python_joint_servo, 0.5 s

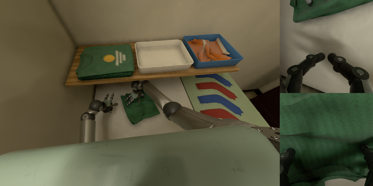R joints 32 -4 -29 46 -41 -72 -39, 550 -25 773, -1 0 -100, -27 96 0, 122, tips 0 -70 145, 23 103 129, 0 70 146, -23 102 129. L joints -11 -1 7 106 -38 -71 29, 467 194 846, 36 -15 -92, -93 1 -37, 4, tips 0 12 145, 23 -102 130, 0 -10 147, -23 -103 129. Torso joints 892. Base. Head -6 59. Camera 120 -6 1603, 51 -6 -86, -11 -99 0
right.servo_j([0.558, -0.070, -0.509, 0.796, -0.721, -1.250, -0.675])
right.gripper.move(0.122)
right.move_thumb(0.000, -0.070, 0.145)
right.move_index(0.023, 0.103, 0.129)
right.move_middle(0.000, 0.070, 0.146)
right.move_ring(-0.023, 0.102, 0.129)
left.servo_j([-0.192, -0.025, 0.130, 1.858, -0.660, -1.245, 0.500])
left.gripper.move(0.004)
left.move_thumb(0.000, 0.012, 0.145)
left.move_index(0.023, -0.102, 0.130)
left.move_middle(0.000, -0.010, 0.147)
left.move_ring(-0.023, -0.103, 0.129)
torso.move(0.892)
base.move(0.000, 0.000, 0.000)
head.move(-0.110, 1.026)

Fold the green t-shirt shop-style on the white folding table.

right.servo_j([0.527, -0.060, -0.458, 0.823, -0.644, -1.270, -0.563])
right.gripper.move(0.106)
right.move_thumb(0.000, -0.070, 0.144)
right.move_middle(0.000, 0.065, 0.147)
left.servo_j([-0.191, -0.026, 0.130, 1.858, -0.661, -1.247, 0.500])
left.move_thumb(0.000, 0.011, 0.145)
left.move_index(0.023, -0.103, 0.129)
left.move_ring(-0.023, -0.102, 0.129)
